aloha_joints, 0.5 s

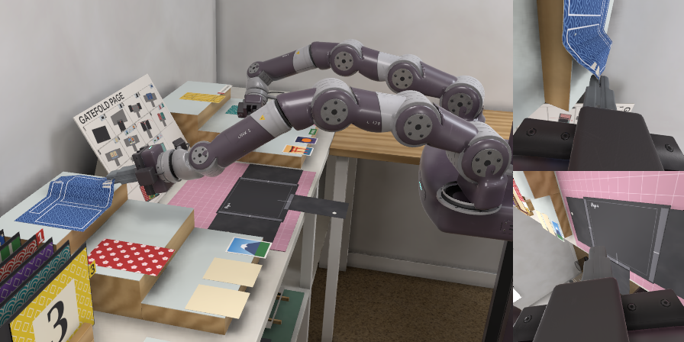R joints 9 73 -5 46 -131 -84 153, 615 -111 129, -5 77 -64, 4 -64 -77, 0. L joints 14 64 5 55 -42 -20 126, 807 317 183, 95 -1 -31, 31 0 95, 0. Torso joints 706. Base. Camera 253 1340 713, 21 -89 -41, -97 -24 2
[0.237, 1.116, 0.082, 0.957, -0.735, -0.353, 2.200, 0.00, 0.166, 1.270, -0.084, 0.806, -2.291, -1.473, 2.672, 0.00, 0.706, 0.000, 0.000, 0.000]

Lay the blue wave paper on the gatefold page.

[0.246, 1.121, -0.064, 0.958, -1.016, -0.288, 2.494, 0.00, 0.166, 1.266, -0.083, 0.811, -2.291, -1.471, 2.669, 0.00, 0.707, 0.000, 0.000, -0.002]
